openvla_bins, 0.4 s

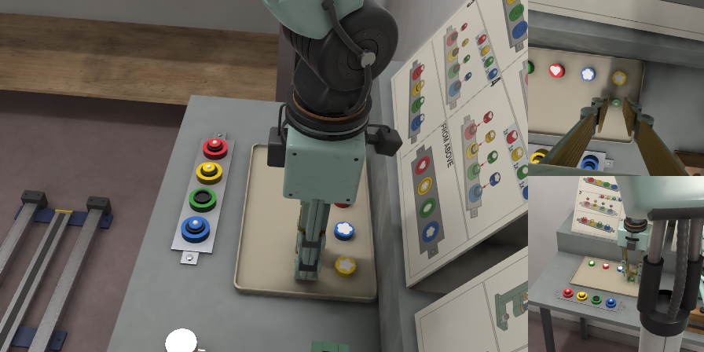R 60 106 758, -3 72 70, -10 69 -72, 32. Camera 635, 3 -72 -70

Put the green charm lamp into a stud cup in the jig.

128 128 128 128 128 128 1
